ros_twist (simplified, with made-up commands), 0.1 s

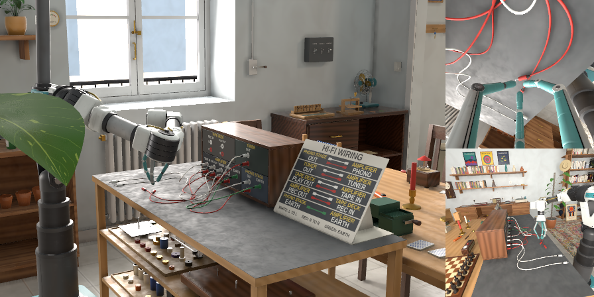R 391 -125 59, 14 34 -93, -98 20 -7, 20, tips 0 -17 199, 14 8 199, -14 9 200. Base. Camera -819 -2287 700, 57 79 -20, 81 -59 0

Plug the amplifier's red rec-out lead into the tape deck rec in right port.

twist: {linear: {x: 0.000, y: 0.000, z: 0.000}, angular: {x: 0.00, y: 0.00, z: 0.00}}
gripper: {position: 0.020}
thumb: {thumb_x: 0.000, thumb_y: 0.000, thumb_z: 0.000}
index: {index_x: 0.000, index_y: 0.000, index_z: 0.000}
middle: {middle_x: 0.000, middle_y: 0.000, middle_z: 0.000}
cmd_vel: {linear: {x: 0.000, y: 0.000}, angular: {z: 0.00}}
